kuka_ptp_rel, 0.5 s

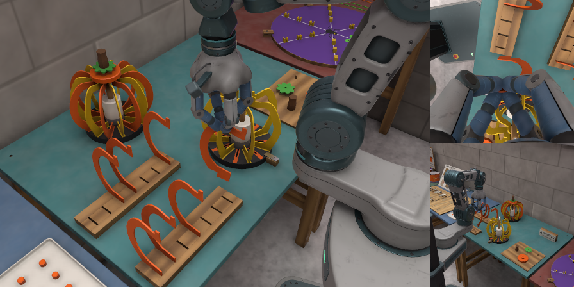R joints 18 -16 -22 131 -4 75 54, 417 -49 228, -8 2 -100, 60 -80 -6, 4, tips 0 -11 157, 12 0 156, 0 12 157, -12 0 157. Torso joints 579. Base. Camera 249 542 748, 22 -70 -69, -95 -30 1

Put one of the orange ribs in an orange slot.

PTP_REL {A1 14.70, A2 -15.90, A3 -6.00, A4 -6.77, A5 3.57, A6 9.30, A7 -54.55}
GRIP(0.0)
